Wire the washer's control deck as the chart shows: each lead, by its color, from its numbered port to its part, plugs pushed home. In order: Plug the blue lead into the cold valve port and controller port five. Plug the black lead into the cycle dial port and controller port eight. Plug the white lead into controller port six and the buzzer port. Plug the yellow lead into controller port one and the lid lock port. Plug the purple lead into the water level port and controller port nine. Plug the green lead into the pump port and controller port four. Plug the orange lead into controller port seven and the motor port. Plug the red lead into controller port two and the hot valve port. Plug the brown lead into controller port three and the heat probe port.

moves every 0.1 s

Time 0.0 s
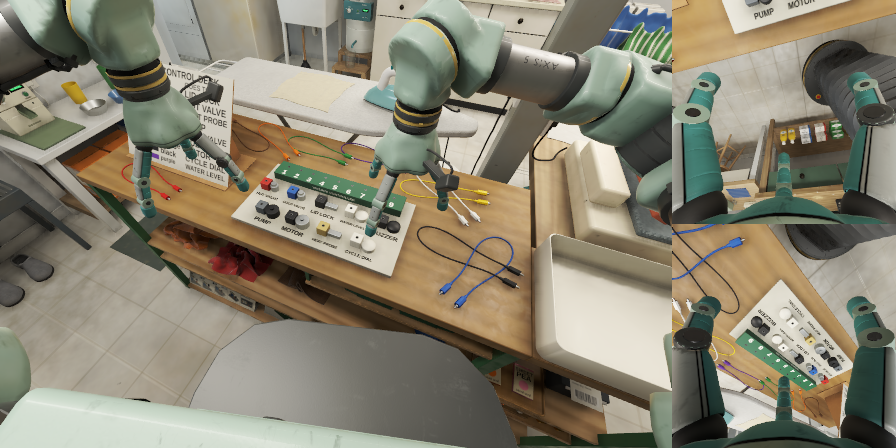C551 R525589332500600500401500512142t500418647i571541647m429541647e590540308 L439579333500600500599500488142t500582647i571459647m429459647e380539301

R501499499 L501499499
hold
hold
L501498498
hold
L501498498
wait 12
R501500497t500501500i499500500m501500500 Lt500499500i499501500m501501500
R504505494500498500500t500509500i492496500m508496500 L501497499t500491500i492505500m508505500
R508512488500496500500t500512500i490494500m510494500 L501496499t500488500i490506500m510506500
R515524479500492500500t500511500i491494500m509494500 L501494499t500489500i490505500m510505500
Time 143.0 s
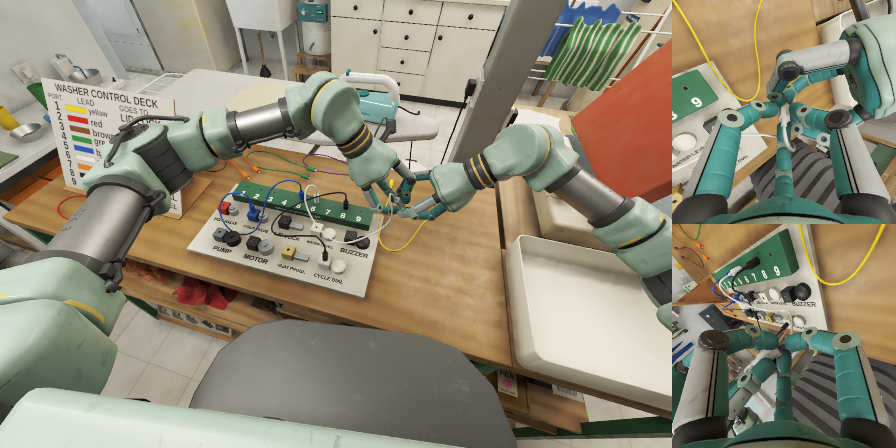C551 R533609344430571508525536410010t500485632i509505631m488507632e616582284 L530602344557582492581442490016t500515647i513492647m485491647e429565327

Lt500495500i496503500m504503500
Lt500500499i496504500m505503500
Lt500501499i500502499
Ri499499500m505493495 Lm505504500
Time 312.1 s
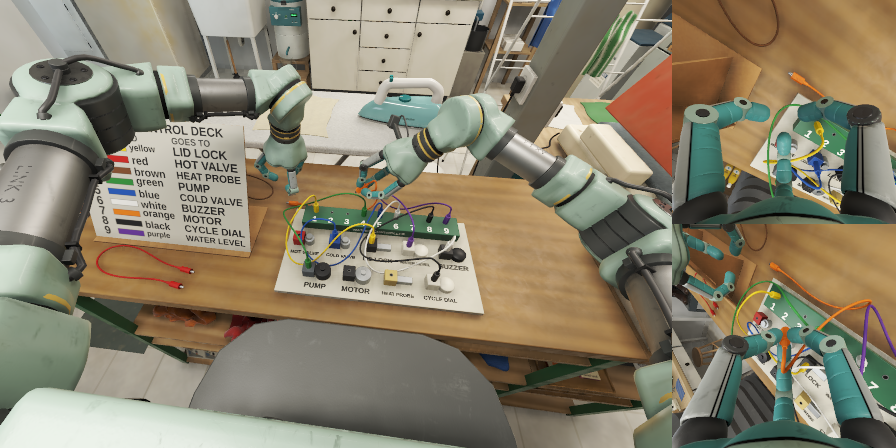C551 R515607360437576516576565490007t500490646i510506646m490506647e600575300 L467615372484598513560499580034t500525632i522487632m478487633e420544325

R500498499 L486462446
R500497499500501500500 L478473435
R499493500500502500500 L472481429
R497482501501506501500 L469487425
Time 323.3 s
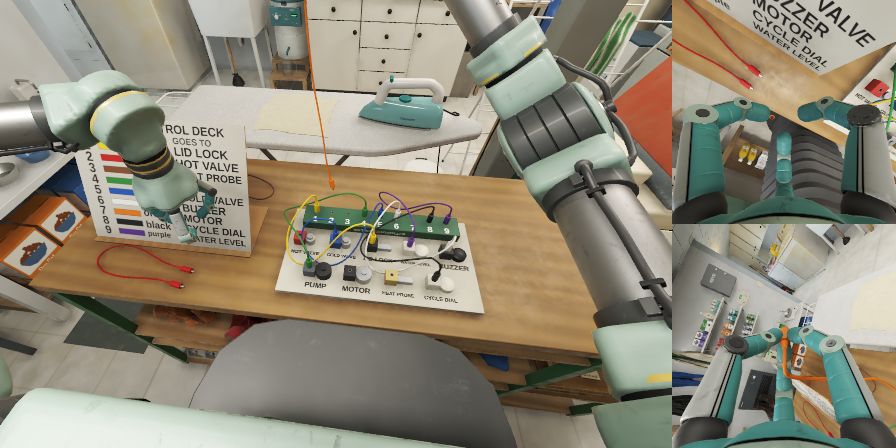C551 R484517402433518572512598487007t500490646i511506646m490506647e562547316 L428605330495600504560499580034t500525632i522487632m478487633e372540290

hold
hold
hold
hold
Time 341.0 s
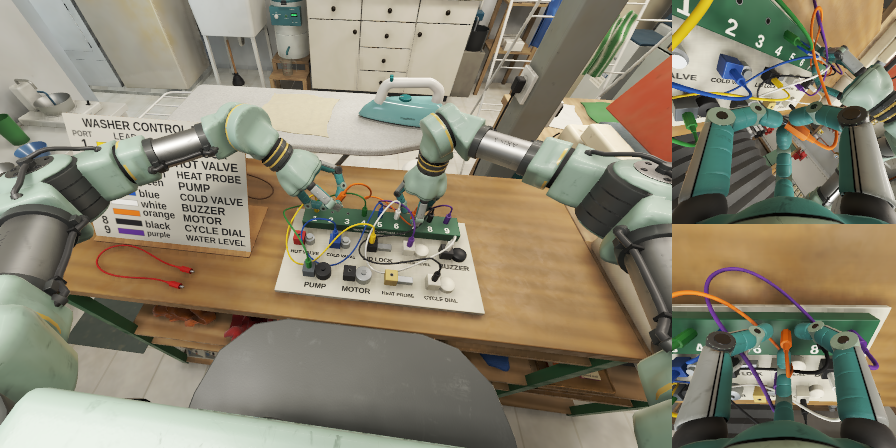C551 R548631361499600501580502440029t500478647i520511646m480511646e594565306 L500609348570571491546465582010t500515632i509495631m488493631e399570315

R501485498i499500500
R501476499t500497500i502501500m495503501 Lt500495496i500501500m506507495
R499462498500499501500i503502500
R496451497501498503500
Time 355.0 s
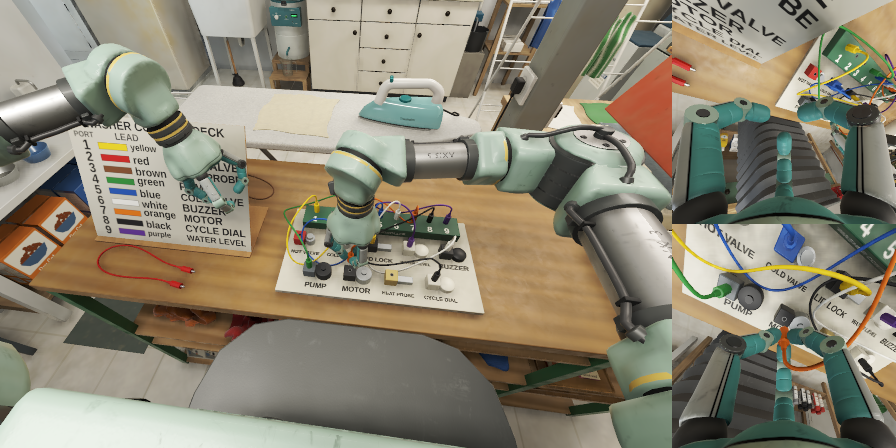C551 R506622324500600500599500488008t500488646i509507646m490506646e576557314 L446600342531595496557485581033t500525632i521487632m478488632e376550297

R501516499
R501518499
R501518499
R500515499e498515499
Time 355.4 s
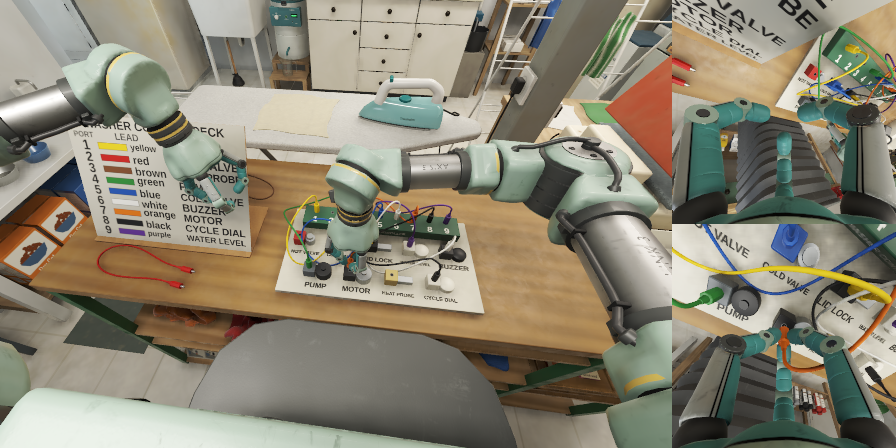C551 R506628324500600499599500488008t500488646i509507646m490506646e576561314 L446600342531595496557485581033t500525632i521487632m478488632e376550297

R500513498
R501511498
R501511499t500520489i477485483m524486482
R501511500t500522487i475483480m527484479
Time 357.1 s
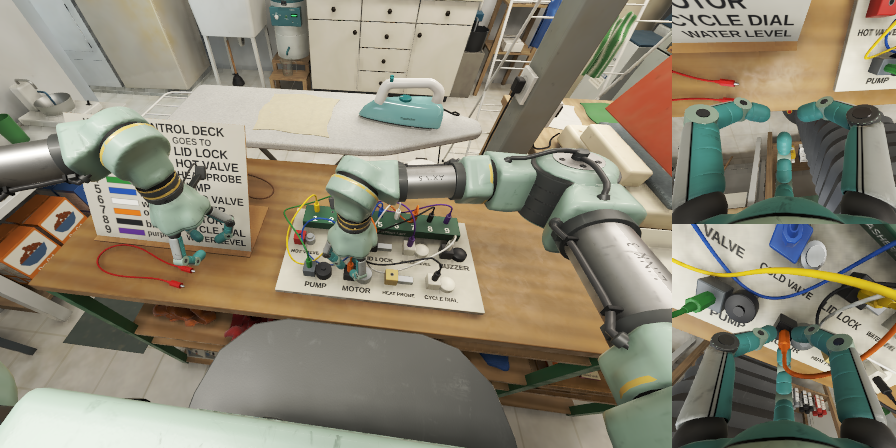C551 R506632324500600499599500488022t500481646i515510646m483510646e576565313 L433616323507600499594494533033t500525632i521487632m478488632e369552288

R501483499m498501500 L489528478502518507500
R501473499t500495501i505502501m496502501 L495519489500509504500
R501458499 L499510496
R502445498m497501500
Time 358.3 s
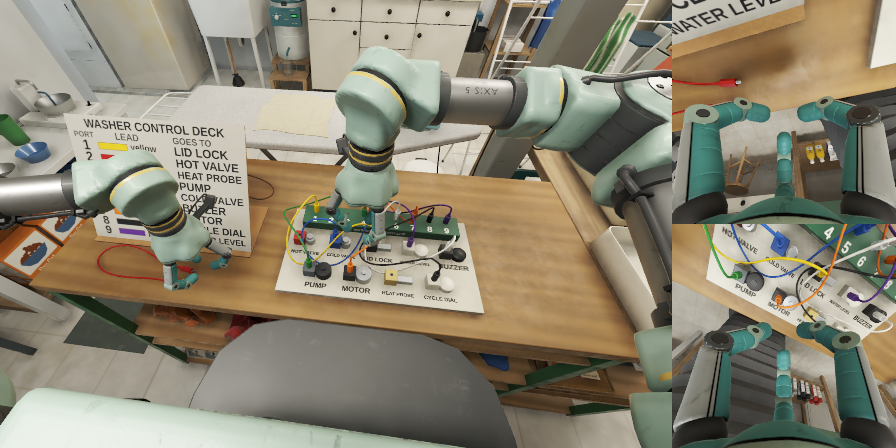C551 R510597323500600499599500488034t500475647i521513647m478512647e580542313 L430625317500600500599500517033t500525632i521487632m478488632e368555286

hold
R501499498
hold
hold
L501498499
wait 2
B500504500
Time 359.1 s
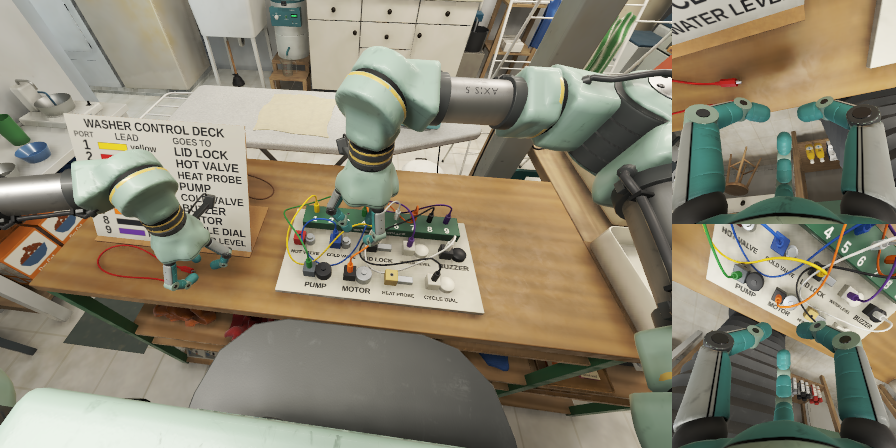C551 R510597323500600499599500488034t500475647i521513647m478512647e580542313 L430625317500600500599500517033t500525632i521487632m478488632e368555286

B499515500
R500499499 B498530500
B497541500
B498543501
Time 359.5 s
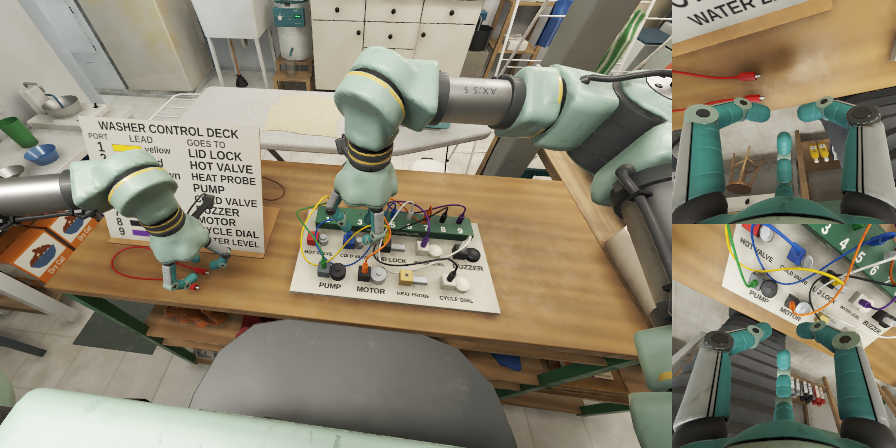C551 R509598323500600499599500488034t500475647i521513647m478512647e580542313 L429625317500600500599500517033t500525633i521487632m478488632e368555286

B498536501
B499522501
hold
hold
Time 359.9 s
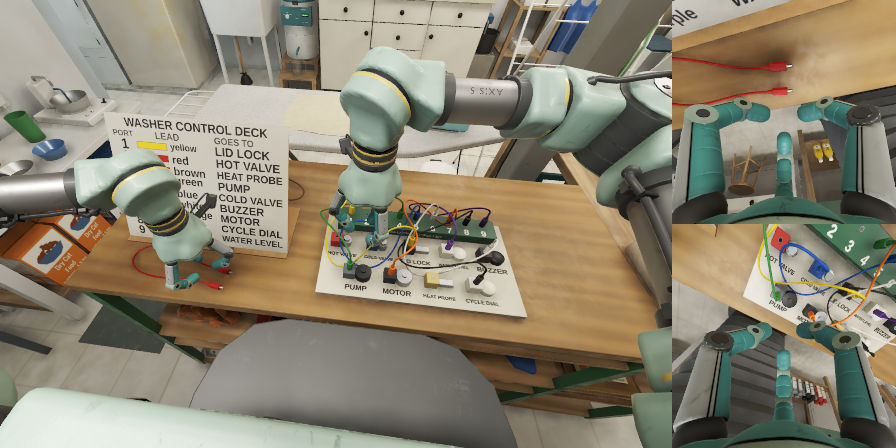C551 R512597323501600499599499488034t500475647i521513647m478512647e583542312 L432625317500600500599500517033t500525632i521487632m478488632e371555287

hold
R499499498
L493501499
hold
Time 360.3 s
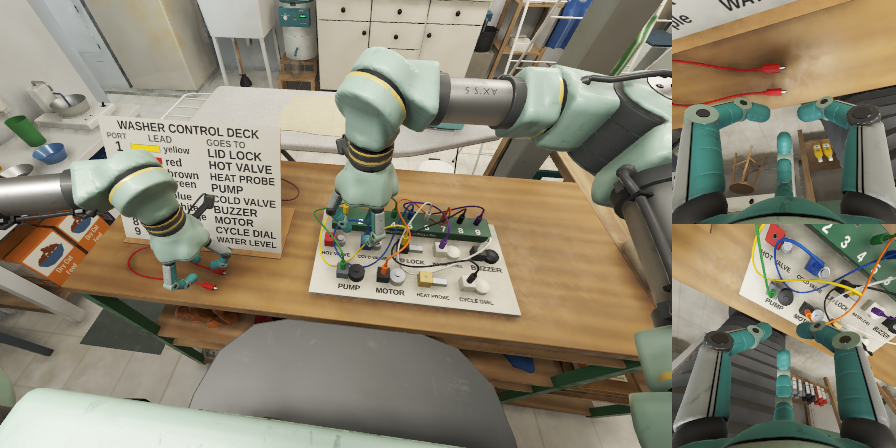C551 R510598323500600499599500488034t500475647i521513647m478512647e579542313 L430625317500600500599500517033t500525632i521487632m478488632e368555286

hold
hold
hold
hold
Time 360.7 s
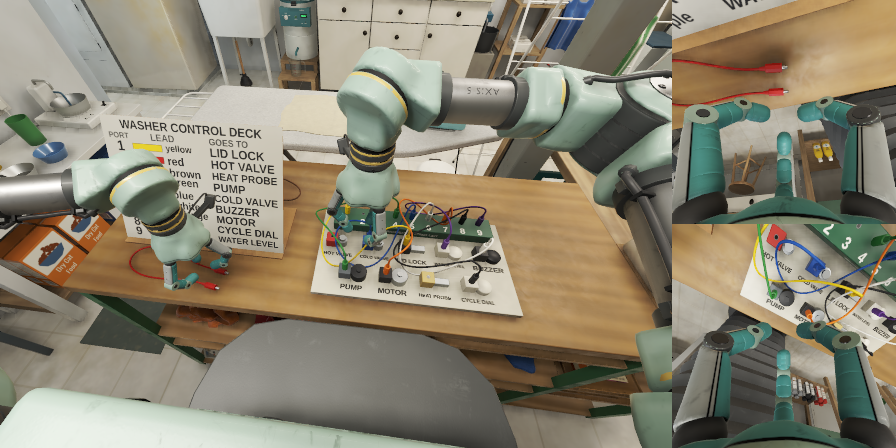C551 R510598323500600499599500488034t500475647i521513647m478512647e580542313 L430625317500600500599500517033t500525633i521487632m478488632e368555287

hold
hold
hold
hold
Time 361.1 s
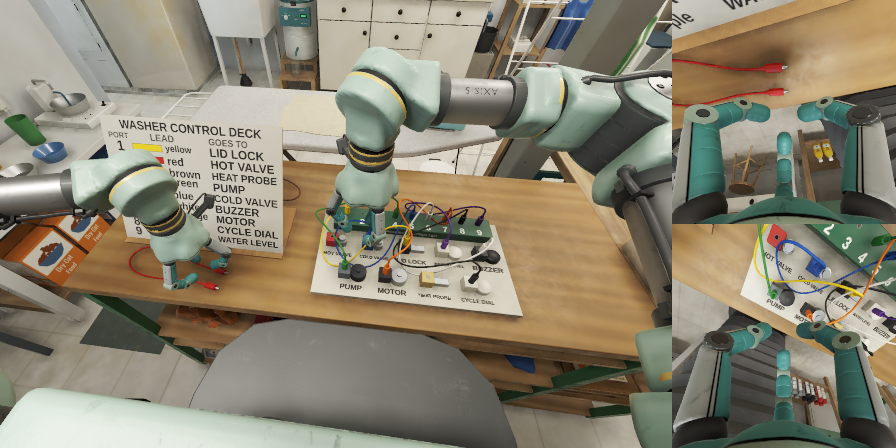C551 R510598323500600499599500488034t500475647i521513647m478512647e580542313 L430625317500600500599500517033t500525632i521487632m478488632e368555286

L502498499
hold
hold
R496498502501500506500 L501505499
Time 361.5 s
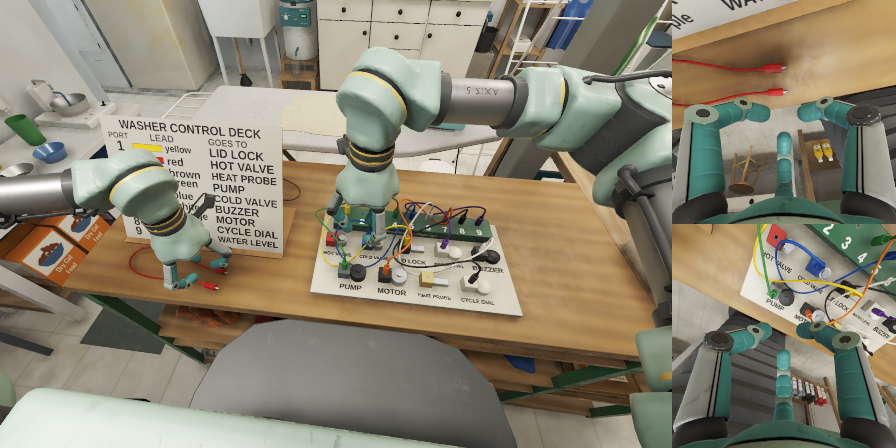C551 R510598323500600499599500488034t500475647i521513647m478512647e580542313 L430625317500600500599500517033t500525632i521487632m478488632e368555287

R488497505502500514500 L501514499
R477497512504500527500 L501527499
R468497517505500538500 L502536499
R461497520506500545500 L502540499
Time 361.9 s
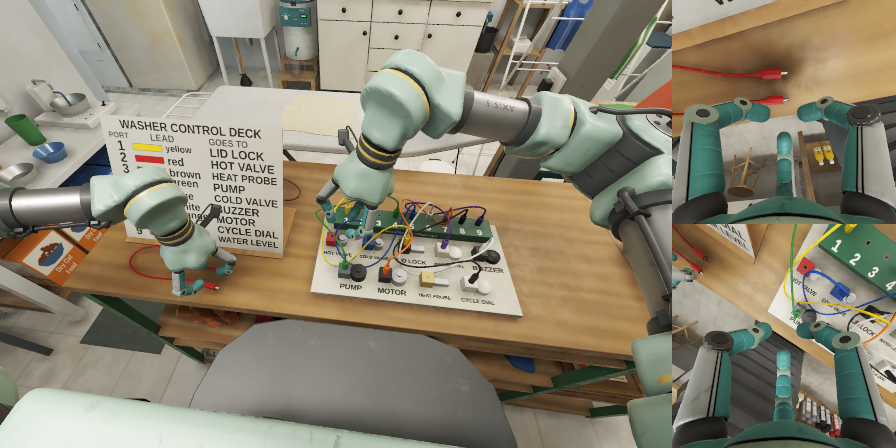C551 R501597328469595503594531489034t500475647i521513647m478512647e585552311 L430634318500600500599500517033t500525632i521487632m478488632e369558288

R460496521506500546500 L502538499
R466496517505501539500 L501531499
R475497513504501529500 L500524498501501500500
R486498507503501517500 L500516498501506500500t500498499i498502499m503502499
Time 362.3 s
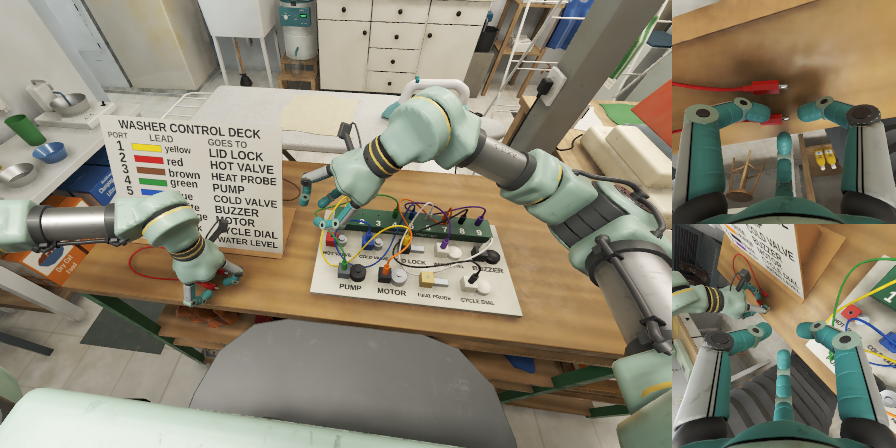C551 R489595333433574508573567491034t500475647i521513647m478512647e590574306 L430645317500600500599500517033t500525632i521487632m478488632e370563289

L500511498501513500500t500499500i499501500m501500500
R499499500501500503500 L500505498500522500500t500499499i498501499m503501499
L500502497500529500500t500498501i498501501m502501501
L500499497500530500500t500496501i497502501m504502501
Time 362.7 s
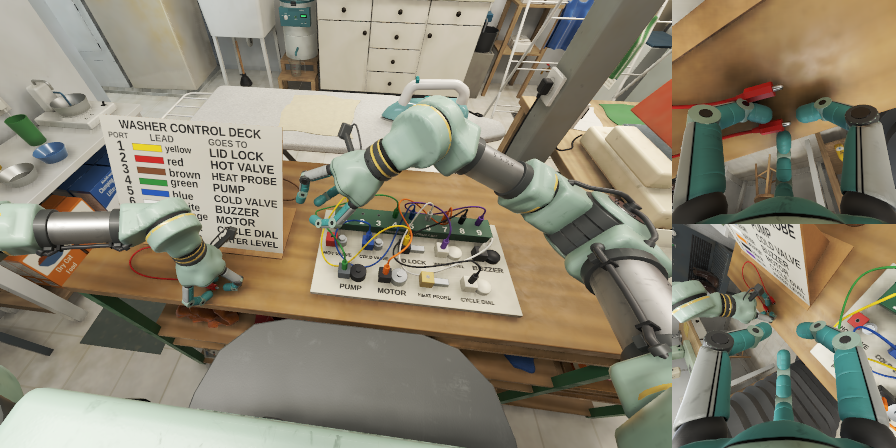C551 R488595334430571509570571492034t500475647i521513647m478512647e590578305 L430648317500600500600500491028t500522632i519489632m481489632e370564289

L501499497500526500500i497502501m504502501
L501499498500517500500t500496500i496503500m504503500
L501500499500509500500t500496500i496503500m505503500
Lt500496500i496503500m505503500
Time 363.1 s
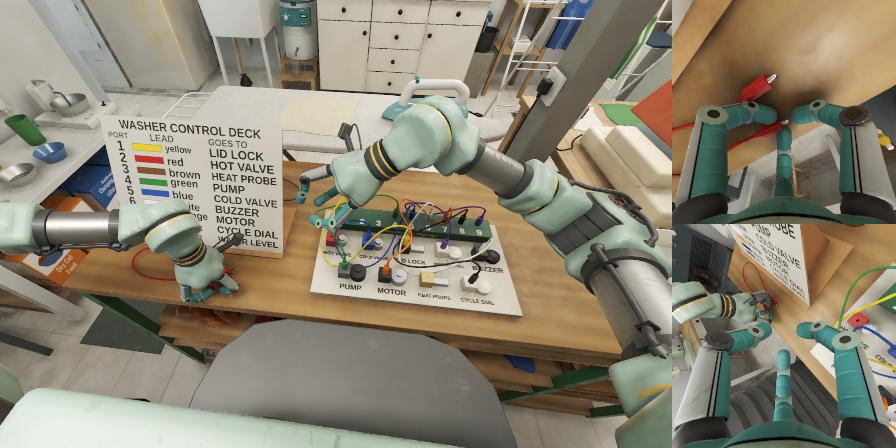C551 R488595334430571509570571492034t500475647i521513647m478512647e590578305 L430648317500600500596500472017t500517633i515492633m486492633e370563289

Lt500496500i496502500m505502500
Lt500496500i500499500m500499500
Lt500496500i500499500m499499500
Lt500500499i497501498m503501498
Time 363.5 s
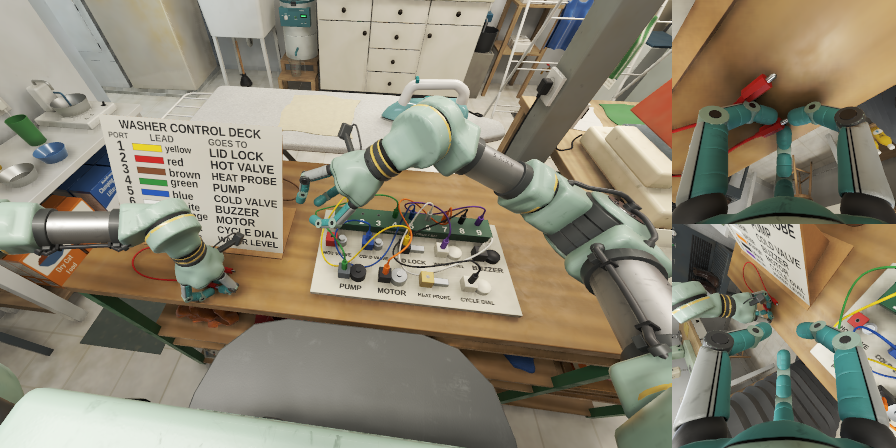C551 R488596334430571508570571492034t500475647i521513647m478512647e590578305 L430648317500600500596500471014t500513633i515492633m487493633e370563289

L500498499t500499498i494504497m506504497
L500491498t500497497i491505495m509505495
R501498498 L500481498
L502469499500497499500
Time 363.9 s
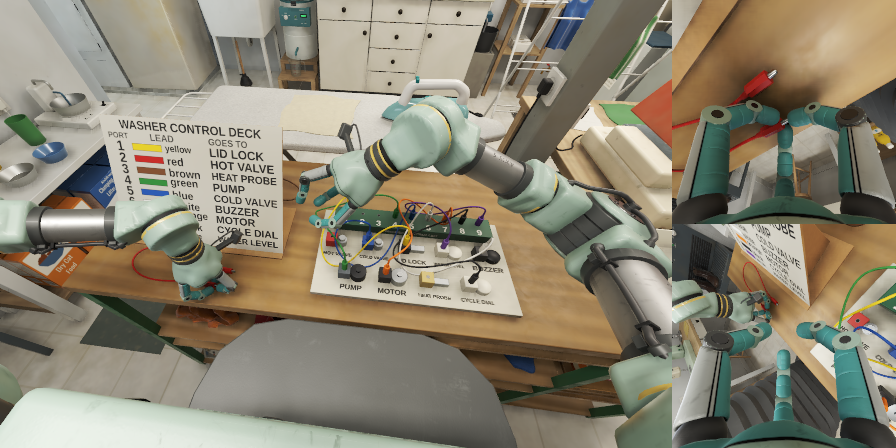C551 R488595334430571508570571492034t500475647i521513647m478512647e591578305 L430645317500600500596500472011t500513632i513493632m488495632e370562289

L505462501500492498500m508502496
L509462503499481496500e498486499
L513466505498471494500e499490500
L516472507496463492500e500495501
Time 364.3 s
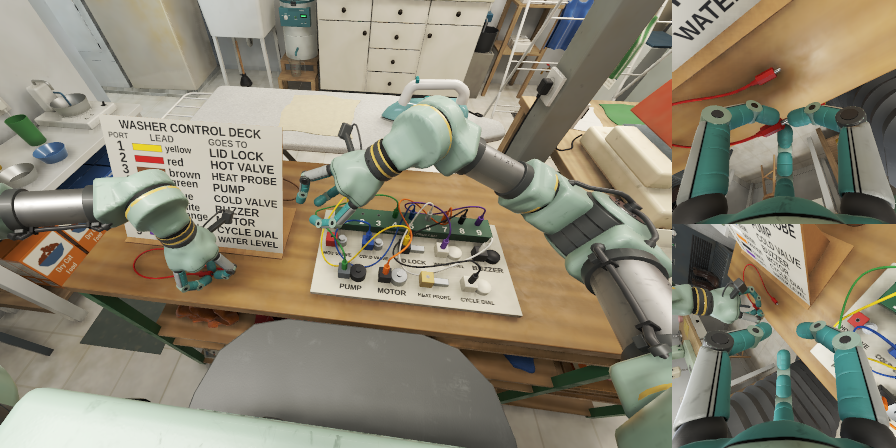C551 R488595334430571508570571492034t500475647i521513647m478512647e591578305 L433633318505600500600495494011t500513631i513493632m489495632e369558288

L517477507495460491500e502499502
L513485505496470493500
L508491502
hold
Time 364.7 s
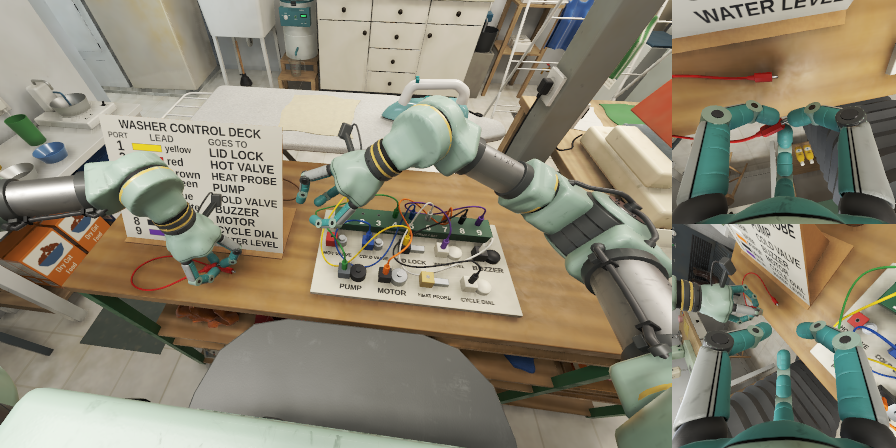C551 R488595334430571508570571492034t500475647i521513647m478512647e591578305 L437628320513599498596488526011t500513631i513493632m489495632e369557287

hold
hold
L507493502497485497500
L513486505494471494500
L518481508491459491500m509501495
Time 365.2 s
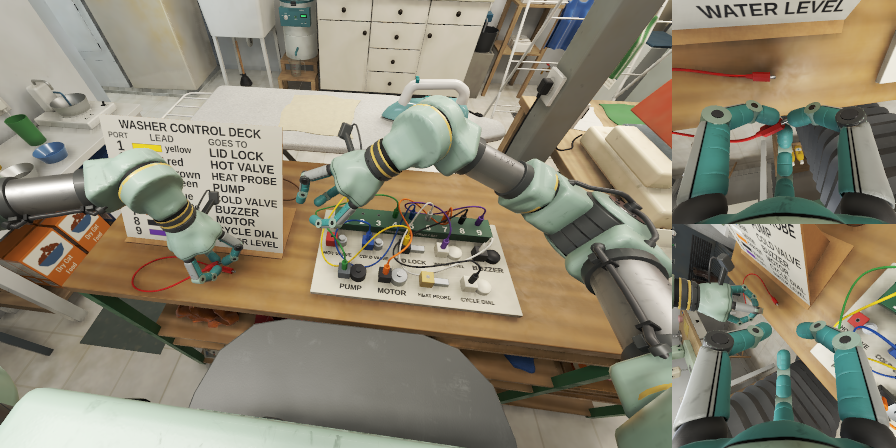C551 R488595334430571508570571492034t500475647i521513647m478512647e591578305 L439626321516599498591486539011t500513631i513493632m489495632e369557288

L520479508490456491500
L520479508488455491500
L520480508487455491500i491502495m508502495
L520483508485456491500
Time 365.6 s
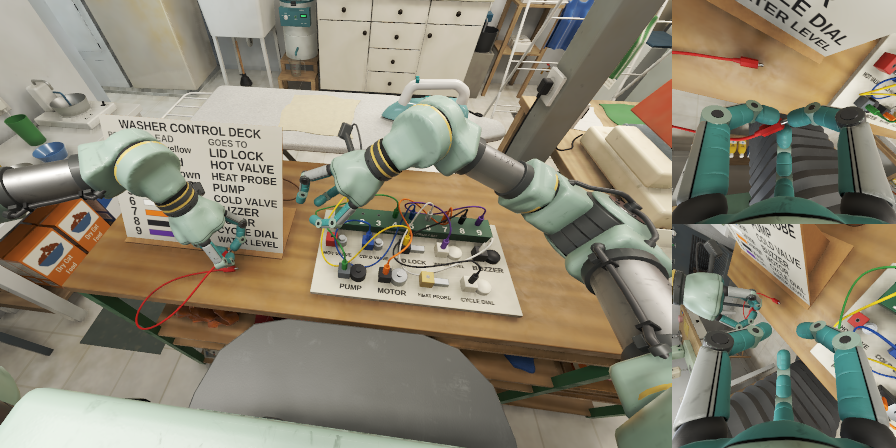C551 R488595334430571508570571492034t500475647i521513647m478512647e591578305 L445620324528596496558486580011t500513631i514494632m489494632e369559289

L520486508484456491500t500498499e505504506
L520490508482457491500e506506507
L520493508481458491500e506506507
L520496508480458491500
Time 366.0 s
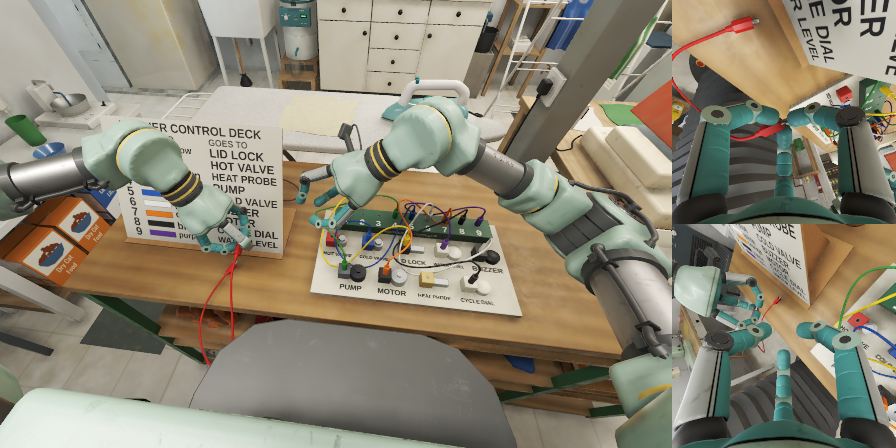C551 R488596334430571509570571492034t500475647i521513647m478512647e591578305 L452617327540591495511501599011t500513631i514493632m489494632e371561290

L520496508479459492500
L520496508477459492500
L520497508476460492500
L520497508474461492500
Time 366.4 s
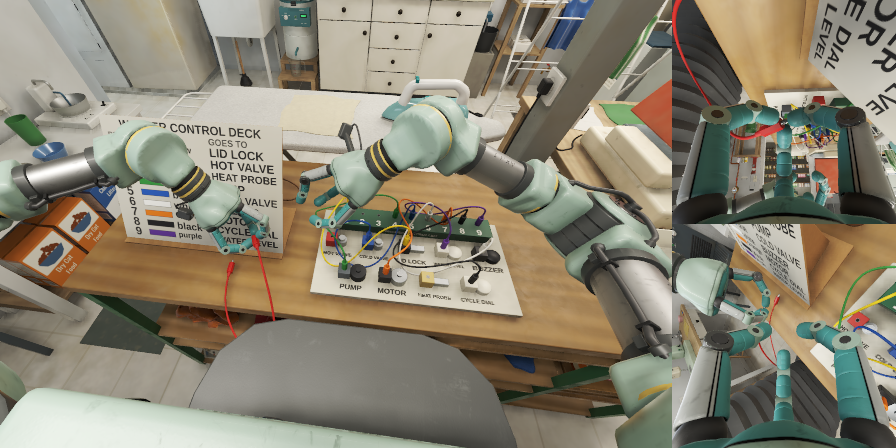C551 R488595334430571508570571492034t500475647i521513647m478512647e591578305 L459615330551586494466527590011t500513631i514493632m489494632e372564292

L520497508473462492500
L519497508472463493500
L520497508472463493500m509502494
L519498508471465493500
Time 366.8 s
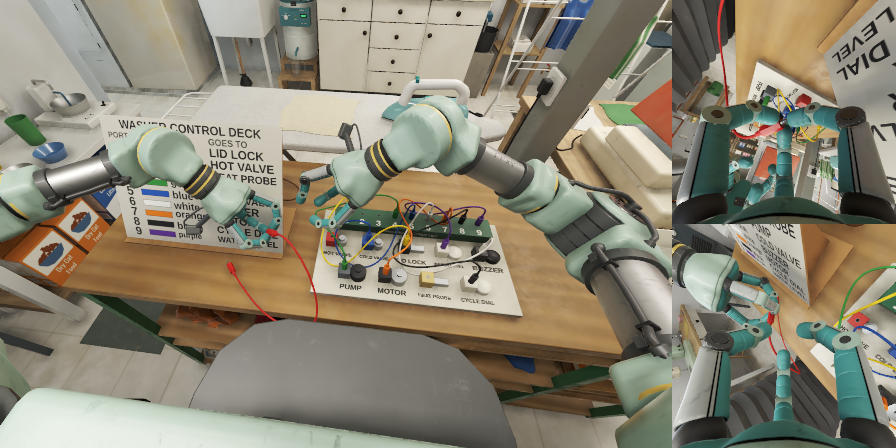C551 R488595334430571508570571492034t500475647i521513647m478512647e591578305 L466615333562578492437555554011t500513631i514493632m489494632e374568293

L518497508472468493500
L515498506477475495500
L511498504483482496500m508502495
L507498501490490498500
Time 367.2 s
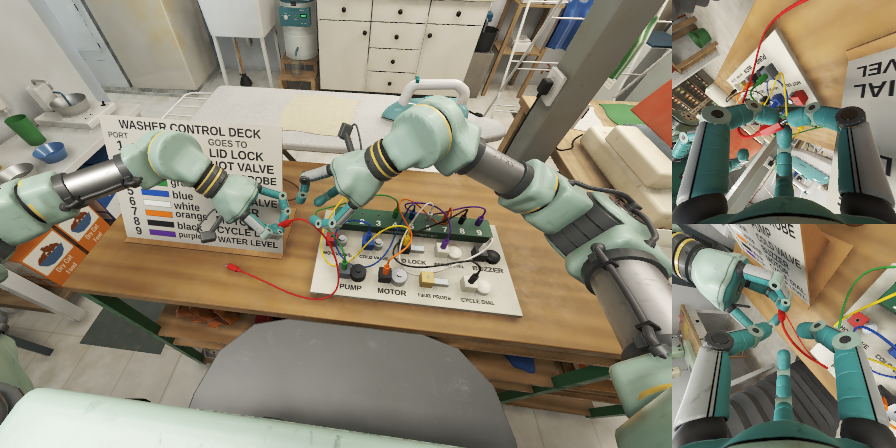C551 R488595334430571508570571492034t500475647i521513647m478512647e591578305 L471614336569572492430570514011t500513631i514493632m489494632e376572295

hold
Lm509502495
hold
hold
Lt500499500
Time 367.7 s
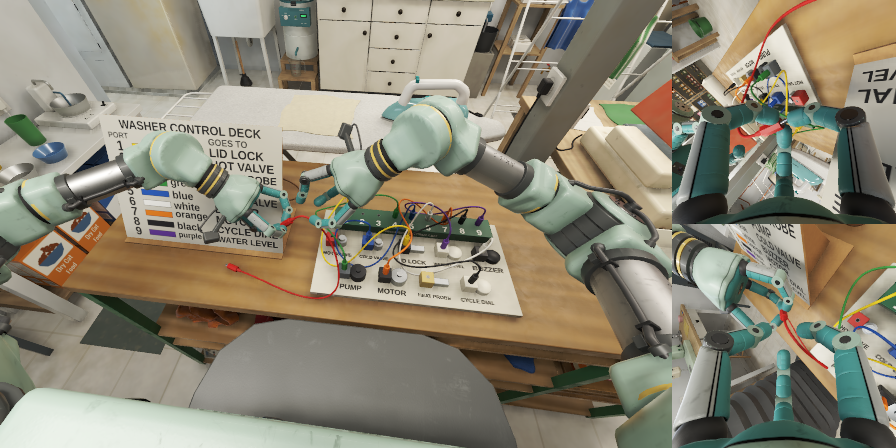C551 R488595334430571508570571492034t500475647i521513647m478512647e591578305 L472614336570571491430571508011t500513631i514493632m489494632e377572295

hold
Li490502494
Lt500498499
hold
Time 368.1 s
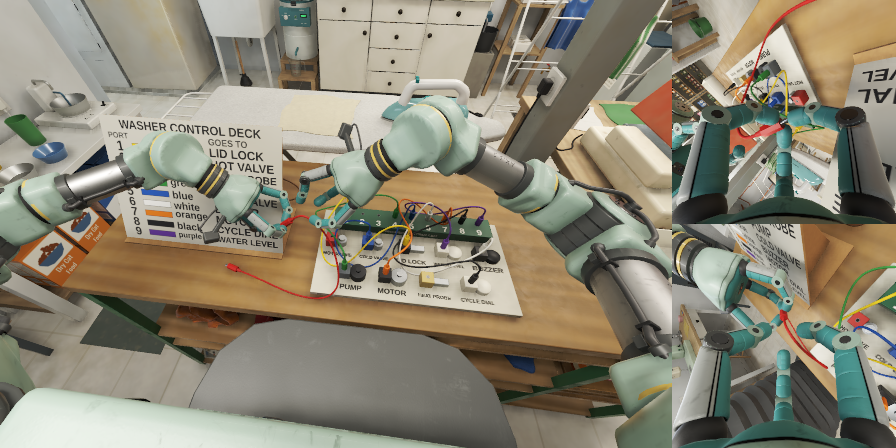C551 R488595334430571508570571492034t500475647i521513647m478512647e591578305 L472614336570571491430571508011t500513632i513493632m489494632e377572295

hold
R494497500499499500500
R487496502498498501500
R477497504497497501500
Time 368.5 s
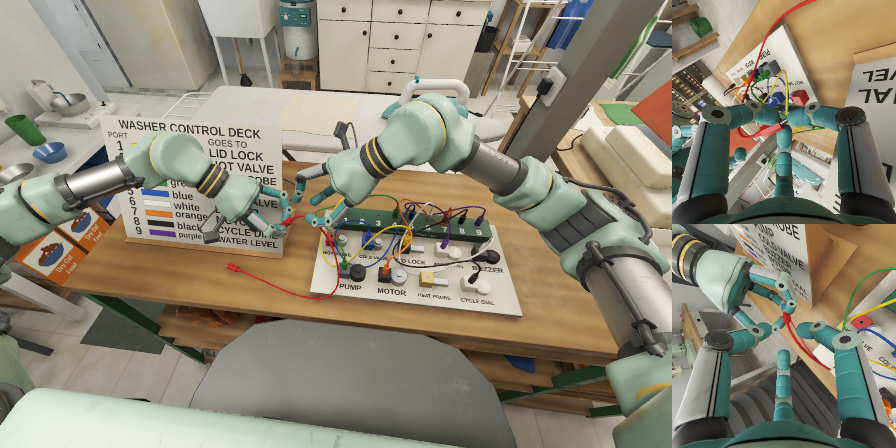C551 R485595335429571506570571492034t500475647i521513647m478512647e589578306 L472614336570571491430571509011t500513632i513493632m489494632e377572295

R472501505497496501500 L500499499
R474509503497497501500
R482516501t500503500i498498500m503499500
R495521499t500505498i494496498m505497498
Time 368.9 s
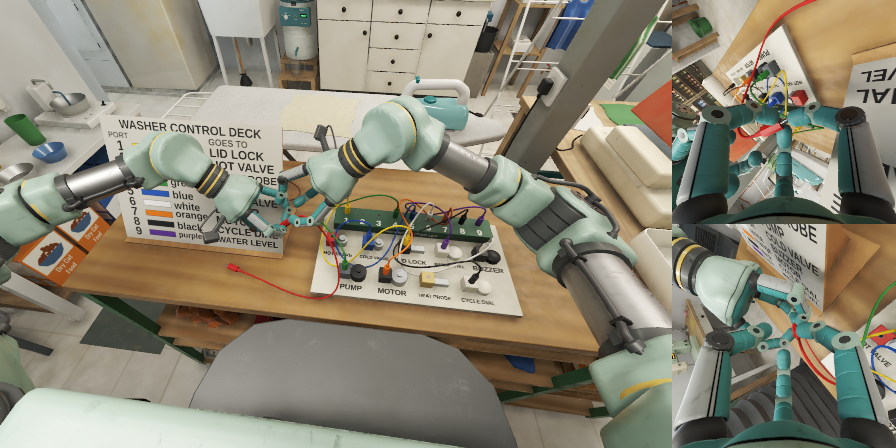C551 R477598336429570502570571491031t500477647i521512647m479512646e581579308 L472614336570571491430571508011t500513632i513493632m489494632e377572295

R503522498t500502500i498499500m502499500e500519493
R505521497
R501517497t500502501i498499501m502499501
R496512498t500505500i496498500m504498500
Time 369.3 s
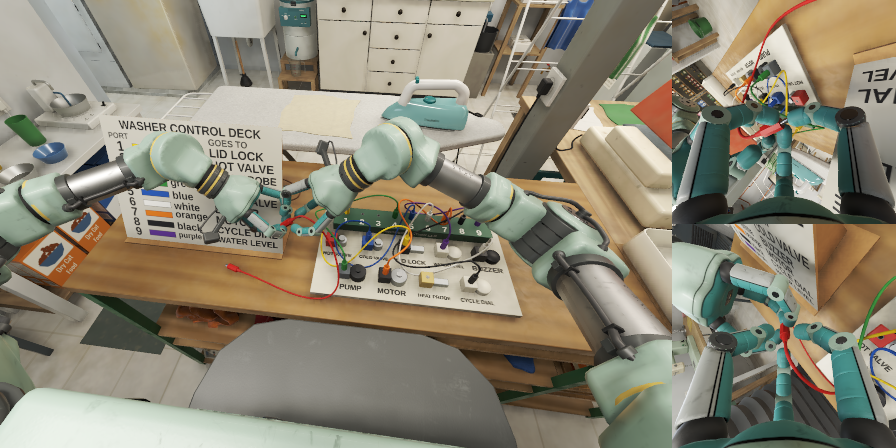C551 R478606336429570502570571491025t500480647i518510647m482510647e581585306 L472614336570571491430571509011t500513632i513493632m489494632e377572295

R494508499t500506500i495497500m504498500
R495505499t500505500i495497500m504498500
Rt500505500i495497500m504498500
Rt500505500i495497500m504498500 Li490501494
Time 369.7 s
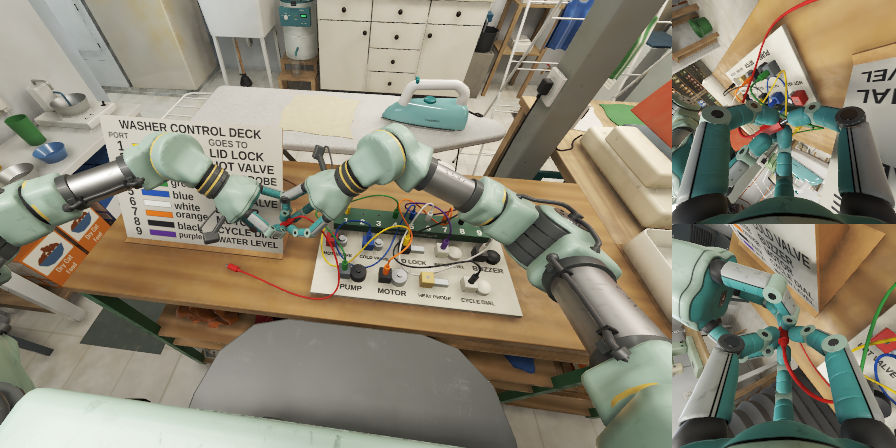C551 R476608335429570502570571491013t500486647i512507647m486508647e580586306 L472614336570571491430571508011t500513632i513493632m489494632e377572295

Ri495497500m504498500
Rt500501499i499499499m501500499
Rt500511494i487492491m512493492
Rt500520488i476486481m524486483
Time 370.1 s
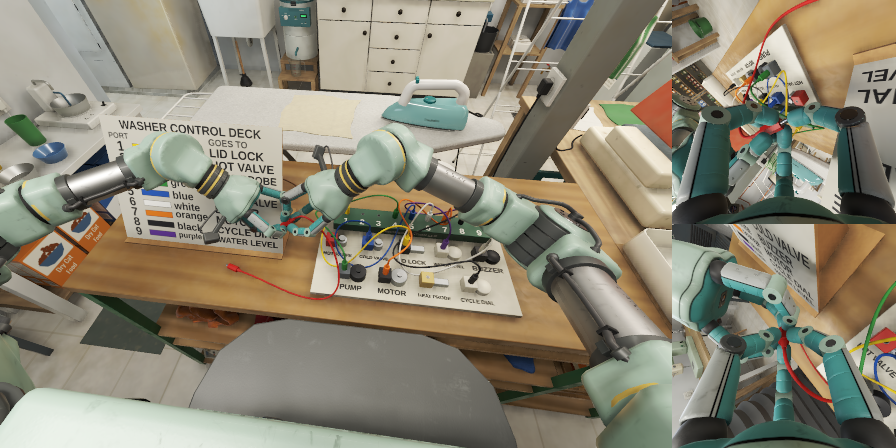C551 R476608336429570502570571491009t500488646i510506646m488507646e580586306 L472614336570571491430571509011t500513632i513493632m489494632e377572295

Rt500526483i469482474m530482476
hold
Rt500523486i473484478m527485480
Rt500518490i478488485m521488486
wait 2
Lt500499499i495501497m505501497
Lt500501500i499500500m501500500
Lt500502500i501499500m499499500
Lt500503500i502499500m498499500
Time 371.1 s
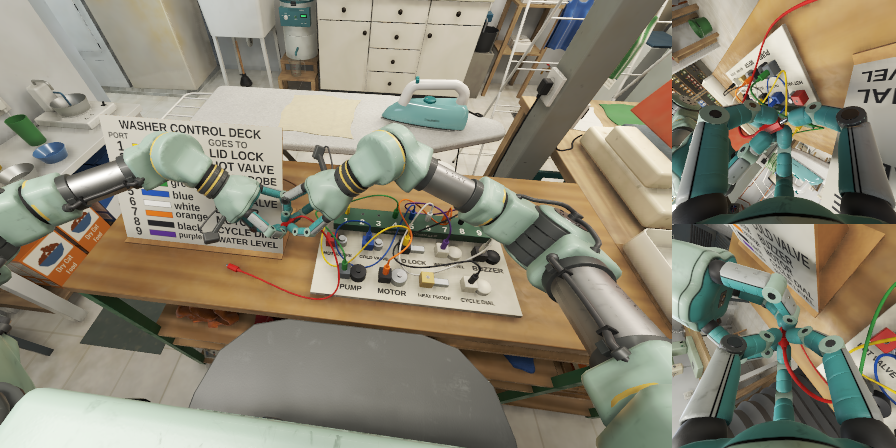C551 R476608336429570502570571491008t500489646i509506646m489507646e580586306 L472614336570571492430571509014t500514632i515492633m487493633e377572295

Lt500504500i503498499m497498499
Lt500508500i506496499m492495499
Lt500508501i507495500m492495500
Li504497500
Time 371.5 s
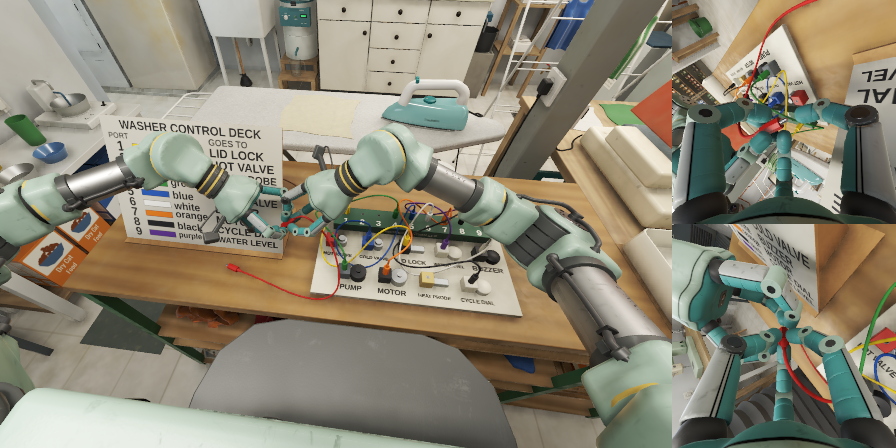C551 R476608336429570502570571491008t500489646i509506646m489507646e580586306 L472614336570571491430571508030t500523632i521488632m480489632e377572295

Lt500503500
hold
Lt500501500
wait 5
L498498499
L494498500
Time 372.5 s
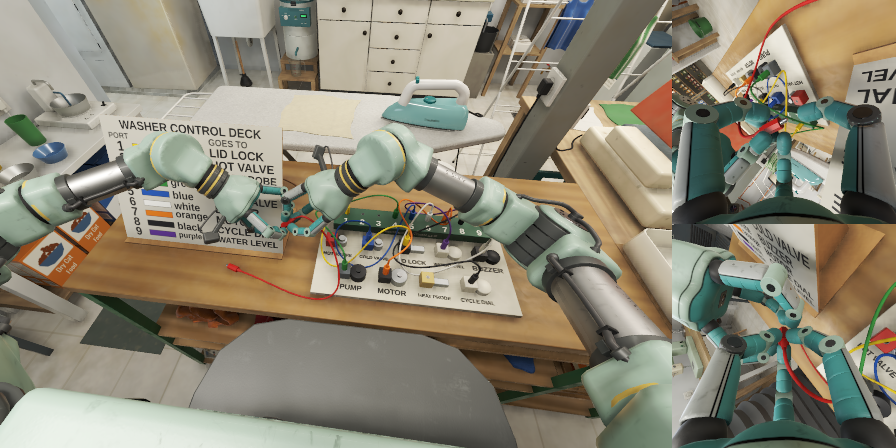C551 R476608336429570502570571491008t500489646i509506646m489507646e580586306 L472614336570571491430571509034t500525633i522487632m479488633e377572295

L484496501
L473495502
L461491503502501501500
L452489503504504501500
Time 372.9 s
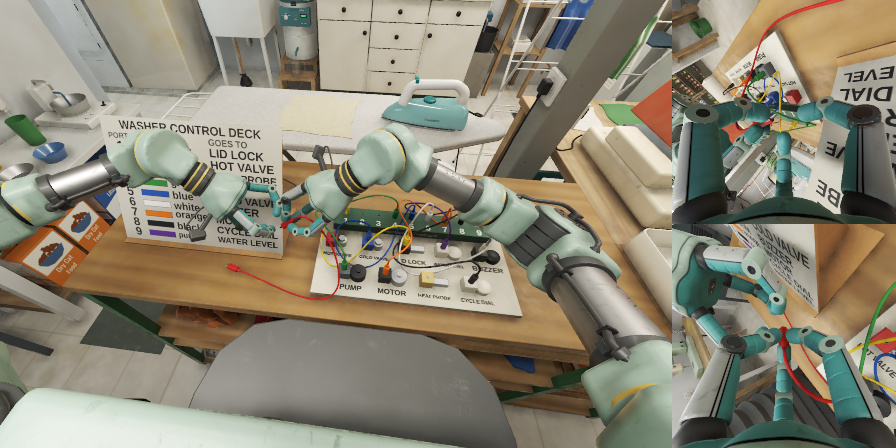C551 R476608336429570502570571491008t500489646i509506646m489507646e579586306 L464613337570571492430571509034t500525633i522487632m479488633e373570291

L453488502511511502500
L460491499519521504500
L472495496528531506500
L483500493535540508500
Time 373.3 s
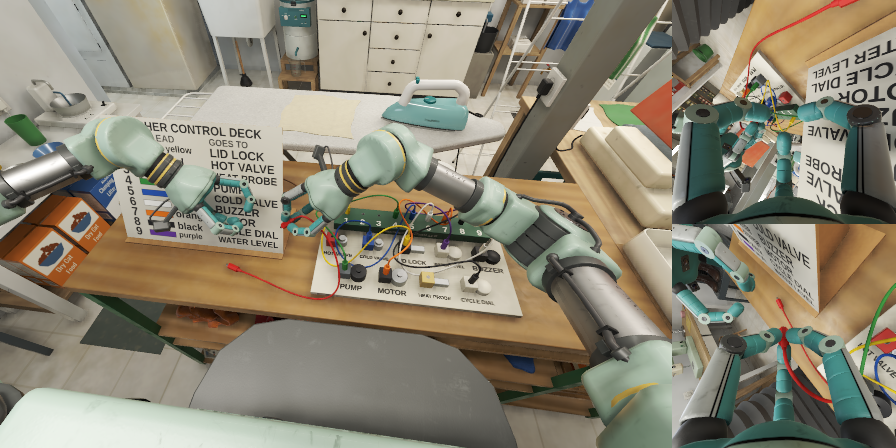C551 R476608336429570502570571491008t500489646i509506646m489507646e580586306 L449610337566575492432564535034t500525633i522487632m479488633e369566285

L489503492538546509500
L492504491538550510500
L493504491536553510500
L493505490534554511500e502489506
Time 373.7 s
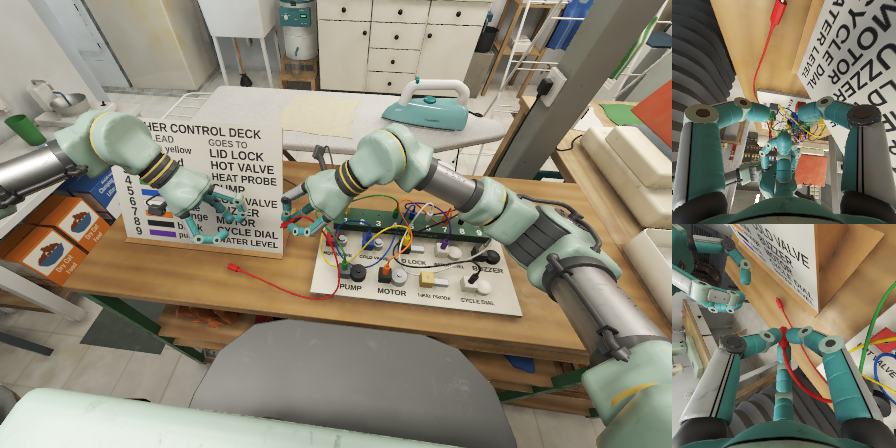C551 R476608336429570502570571491008t500489646i509506646m489507646e580586306 L445612335553584494462530587034t500525633i522487632m479488633e368563285

L493505490532555511500e502491505
L493505490530556511500e502492505
L493504490527558511500e504494507
L493505491524559511500e504493508
